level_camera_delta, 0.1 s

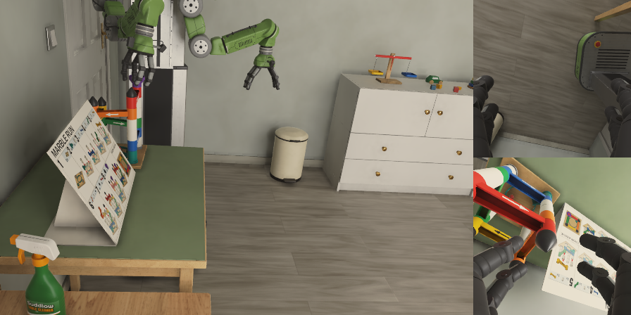R -309 367 1387, -15 97 -18, 67 -4 -75, 62, tips 18 -39 146, 18 39 146, -18 38 146, -18 -39 146. L 160 476 1889, 0 100 0, -94 0 -33, 126, tips 18 74 147, 18 -74 147, -18 -74 147, -18 74 147. Base. Camera 688, 4 41 91, 100 -9 0

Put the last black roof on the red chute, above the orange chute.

R540492521505531488501t500500500i500500500m500501500r500500500 L500500500500500500500 B500500500
